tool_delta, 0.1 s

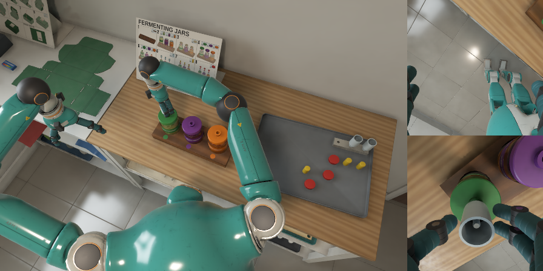R -217 897 593, 1 100 0, 53 -1 -85, 40, tips 0 -29 145, 12 28 146, -12 28 147. L -453 747 398, 0 100 0, 98 0 19, 126, tips 0 75 145, 12 -74 147, -12 -74 147. Base. Camera 1088, -6 89 46, 100 7 0

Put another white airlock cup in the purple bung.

R500500498500500500501t500499500i500500500m500501500 L500500500 B500500500
